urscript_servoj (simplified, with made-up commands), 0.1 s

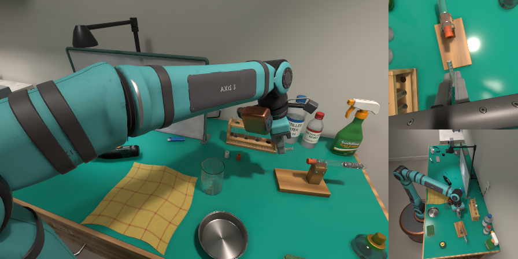R joints 30 -8 106 -16 69 -127, 517 -334 994, 7 -33 -94, -98 -18 -1, 7. Camera 9 -238 1362, 78 28 -56, 33 -94 0
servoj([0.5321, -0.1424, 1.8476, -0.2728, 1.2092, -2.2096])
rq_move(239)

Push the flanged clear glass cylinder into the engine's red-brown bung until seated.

servoj([0.5833, -0.1173, 1.8392, -0.2745, 1.1686, -2.2647])
rq_move(255)
